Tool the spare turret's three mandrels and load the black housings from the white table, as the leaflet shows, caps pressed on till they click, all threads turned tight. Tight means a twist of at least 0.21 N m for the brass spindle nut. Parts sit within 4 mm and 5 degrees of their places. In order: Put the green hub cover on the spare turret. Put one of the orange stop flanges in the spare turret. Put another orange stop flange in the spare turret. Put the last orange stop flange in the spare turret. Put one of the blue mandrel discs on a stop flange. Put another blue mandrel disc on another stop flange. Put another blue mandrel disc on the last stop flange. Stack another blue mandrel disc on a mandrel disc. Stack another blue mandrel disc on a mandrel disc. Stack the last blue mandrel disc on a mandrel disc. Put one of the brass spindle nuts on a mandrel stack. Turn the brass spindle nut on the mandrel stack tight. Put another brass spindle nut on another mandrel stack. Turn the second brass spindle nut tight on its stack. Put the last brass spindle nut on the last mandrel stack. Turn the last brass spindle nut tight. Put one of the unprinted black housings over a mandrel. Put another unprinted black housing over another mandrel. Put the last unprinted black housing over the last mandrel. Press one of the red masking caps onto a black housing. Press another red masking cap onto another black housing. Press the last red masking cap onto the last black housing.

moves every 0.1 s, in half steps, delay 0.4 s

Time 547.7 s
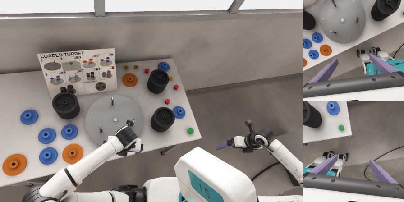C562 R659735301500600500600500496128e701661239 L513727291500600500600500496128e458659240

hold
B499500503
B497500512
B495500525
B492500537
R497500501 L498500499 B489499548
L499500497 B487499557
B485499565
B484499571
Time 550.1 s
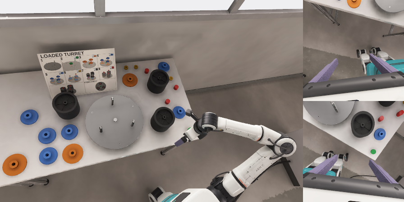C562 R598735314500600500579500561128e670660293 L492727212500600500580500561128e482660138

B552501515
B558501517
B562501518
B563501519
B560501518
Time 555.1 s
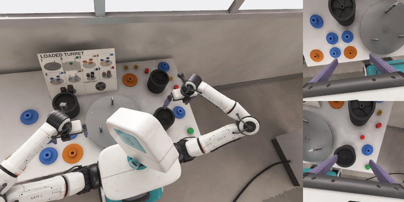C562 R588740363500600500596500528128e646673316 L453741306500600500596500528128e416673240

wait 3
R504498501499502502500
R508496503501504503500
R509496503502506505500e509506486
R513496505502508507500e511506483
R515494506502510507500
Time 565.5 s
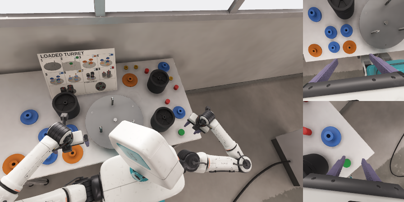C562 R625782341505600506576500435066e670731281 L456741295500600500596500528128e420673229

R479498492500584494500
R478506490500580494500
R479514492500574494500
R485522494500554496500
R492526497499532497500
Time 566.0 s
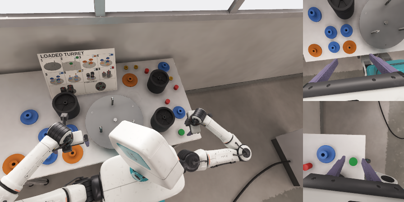C562 R619779339516599501506500400066e670726295 L456741295500600500596500528128e420673229

R496516499
R498504499
hold
hold
R500524500
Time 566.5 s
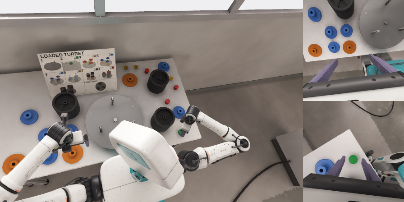C562 R616784338519598491457500410066e668722305 L456741295500600500596500528128e420673229

R497546501
R497550501
R500542500
R500524500
hold
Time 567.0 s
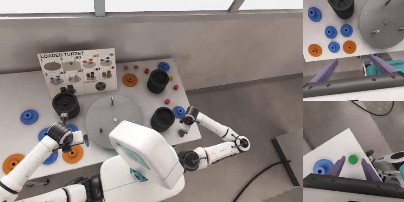C562 R615788337518598491457500410066e668722305 L456741295500600500596500528128e420673229

hold
R500500500500502500460
R500500500500502500460
R500500500500500500460
R500500500500500500460
R500500500500500500460
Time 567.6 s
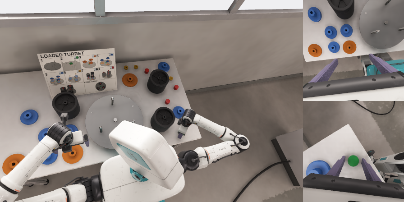C562 R615795338518598491457500409066e667722306 L456741295500600500596500528128e420673229

R500500500500500500490
R500500500500500500490
R500500500500500500490
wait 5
R500480500
R498458499
R492432499500498500500
R484410496500494500500
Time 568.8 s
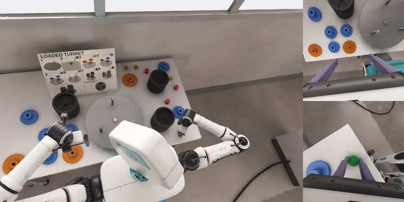C562 R615795338518598491457500410042e667722306 L456741295500600500596500528128e420673229

R470404495498490499500
R456408492498486499500
R440416491498480499500e462452575
R428424488498476499500
R417434489498474499500
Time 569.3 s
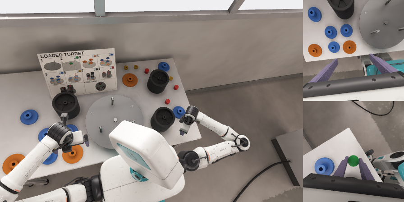C562 R613781337518598493459501409042e667721307 L456741295500600500596500528128e420673229

R408446490497472501500
R401454491499470502500e415430575
R398462492499468502500e405432567
R395468495499468502500e399442561
R394474499497466501500e395442547
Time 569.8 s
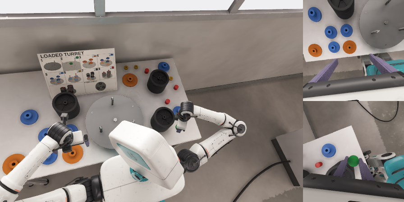C562 R597759335520598496477501403042e656708326 L456741295500600500596500528128e420673229

R392480505497466501500e395440532
R390482509499466502500e395454525
R391486513501466503500e396472523
R391490519501464503500e397484520
R391496524499464502500e403482509
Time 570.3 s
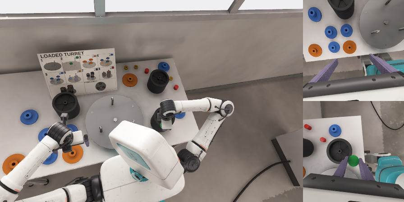C562 R570749333521598501507500400042e629691344 L456741295500600500596500528128e420673229

R392502526499466502500e406482500
R395510532501466503500e411494499
R395520536501466503500e413512504
R400534535501468503500e417524506
R408548534501470503500
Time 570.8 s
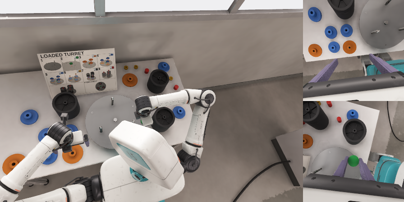C562 R541745337519598507538499408042e601682349 L456741295500600500596500528128e420673229

R422566531501474503500
R437584526501478503500
R457596518501486503500
R474598512501492503500
R487580506
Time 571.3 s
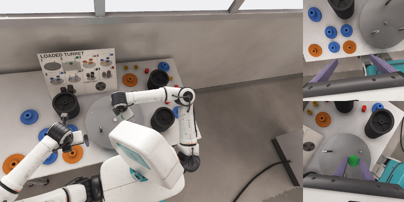C562 R514751345516598512564499423042e577685349 L456741295500600500596500528128e420673229

R496554500502498501500
R498528499
hold
hold
hold
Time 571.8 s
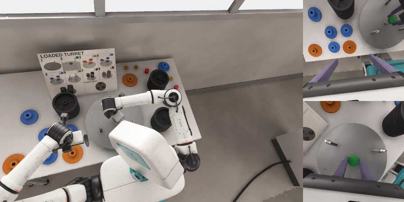C562 R504774350514598514572500431042e568698352 L456741295500600500596500528128e420673229

R502510501
R504520500
R503524499
R500522500
R499522502
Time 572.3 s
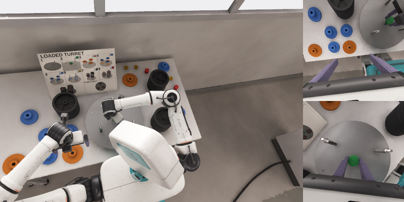C562 R503778349514598515573500431042e567700352 L456741295500600500596500528128e420673229

R500522500
R500520500
R502524501
R502526501
hold
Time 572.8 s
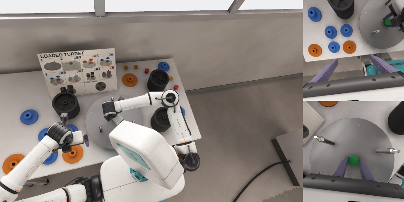C562 R504784349514598515573500431042e567702353 L456741295500600500596500528128e420673229

hold
R502510501
R502496501
R502492501
hold
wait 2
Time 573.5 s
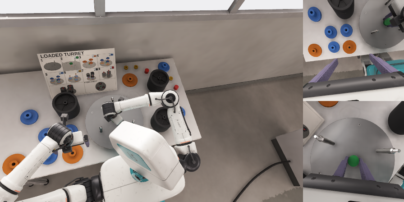C562 R504784349514598515573501431042e567703353 L456741295500600500596500528128e420673229

R502496501
R502498501498500499518
R502500501
hold
hold
hold
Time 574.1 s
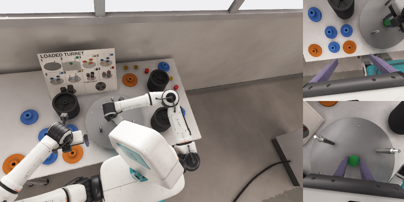C562 R504784349513598515573501431042e567703353 L456741295500600500596500528128e420673229

hold
hold
hold
R498482499
R499460502
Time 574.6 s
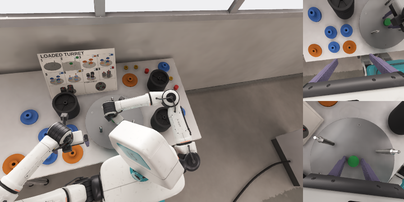C562 R504784350513598514573500431060e568703353 L456741295500600500596500528128e420673229

R502430507502496501500e508460490
R505410517503494499500e513450488
R510406538501488498500
R515418559501480498503
R518444577503472497500
R521466589506466496500
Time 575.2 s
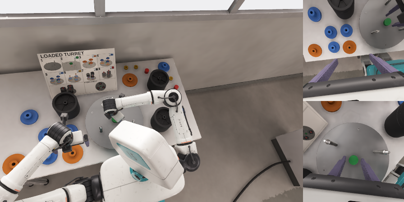C562 R504773351513598515574501433060e568698352 L456741295500600500596500528128e420674229

R520488595506464496500
R522506597505464498500
R521518599505464498500
R522526597505464498500
R522530597507464498500
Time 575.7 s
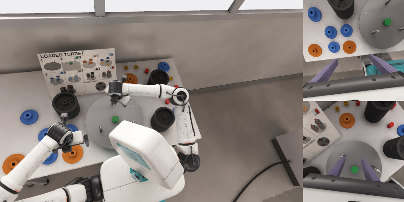C562 R508756369511597521588500452063e575692352 L456741295500600500596500528128e420673229

R522532597506464500500
R522534597506464500500
R521536599506464500500
R518538596506464500500
R519540594508464501500
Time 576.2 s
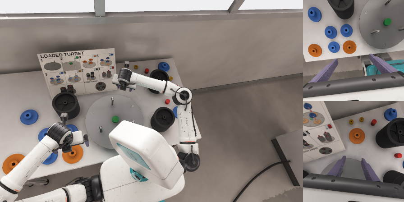C562 R514762396505596527599500484063e582698355 L456741295500600500596500528128e420673229

R516552585508468503500
R514562571506474502500
R507558545504482501500
R501544520
R498524506502498501500
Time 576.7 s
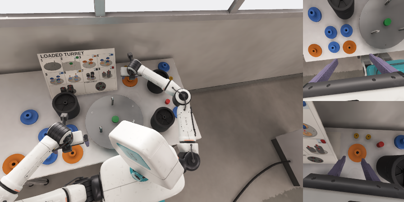C562 R520773423494595532598500518063e585708358 L456741295500600500596500528128e420673229

hold
hold
hold
R506520502
R513540505
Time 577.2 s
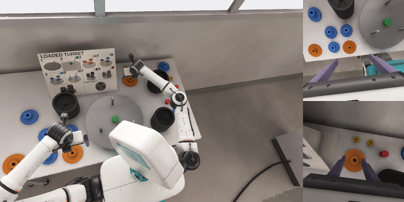C562 R521784431490594533596500528063e584716359 L456741295500600500596500528128e420673229

R511548504
R504538501
R500522500
hold
R500500500
R500500500500500500460
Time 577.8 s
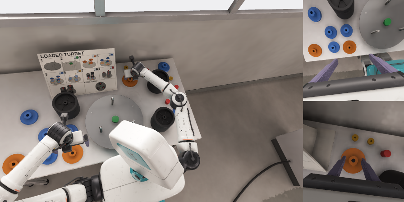C562 R523791432490594533596500528063e585720359 L456741295500600500596500528128e420673229

R498500499500500500460
R498500499500500500460
hold
hold
hold
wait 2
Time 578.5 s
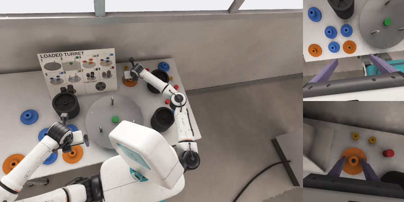C562 R523794432490594533596500528063e585721359 L456741295500600500596500528128e420673229

R502500501500500500460
R500500500500500500490
R502500501500500500490
R500500500500500500490
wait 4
R500484500
